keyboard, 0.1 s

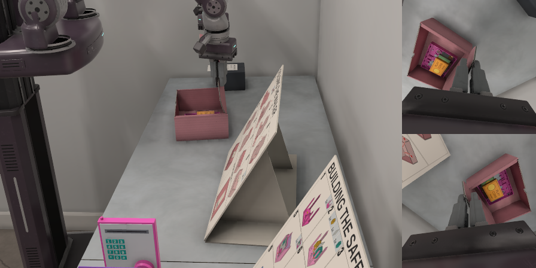R 27 465 1364, 1 99 13, -93 -4 37, 10. L 23 466 1677, 2 99 -15, 91 5 40, 11. Base. Camera 666, -2 42 91, 100 5 0

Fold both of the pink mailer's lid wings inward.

R> a4 w3 i2 e6 j1 x1 L> a4 f1 s3 k3 q6 j1 x1
